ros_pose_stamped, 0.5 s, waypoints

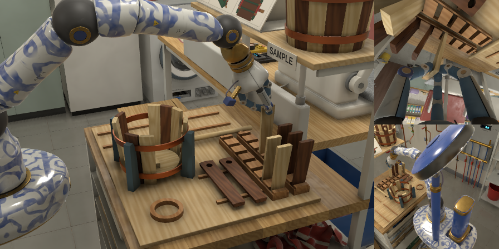R 732 -103 1084, 50 8 -86, 3 99 11, 6, tips 0 -16 147, 7 6 144, -5 6 145. Base. Camera 171 -1031 1565, 31 84 -44, 93 -36 -2
pose: {position: {x: 0.7318, y: -0.1027, z: 1.0841}, orientation: {x: 0.029, y: 0.964, z: 0.051, w: 0.258}}
gripper: {position: 0.0063}
thumb: {thumb_x: 0.0000, thumb_y: -0.0160, thumb_z: 0.1468}
index: {index_x: 0.0072, index_y: 0.0060, index_z: 0.1437}
middle: {middle_x: -0.0050, middle_y: 0.0063, middle_z: 0.1447}
base: {forward: 0.0000, left: 0.0000, turn_left: 0.000}

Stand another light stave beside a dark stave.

pose: {position: {x: 0.6220, y: -0.0819, z: 1.1541}, orientation: {x: 0.177, y: 0.949, z: 0.017, w: 0.261}}
gripper: {position: 0.0000}
thumb: {thumb_x: 0.0000, thumb_y: 0.0018, thumb_z: 0.1374}
index: {index_x: 0.0003, index_y: -0.0044, index_z: 0.1376}
middle: {middle_x: 0.0030, middle_y: -0.0110, middle_z: 0.1355}
base: {forward: 0.0000, left: 0.0001, turn_left: 0.000}
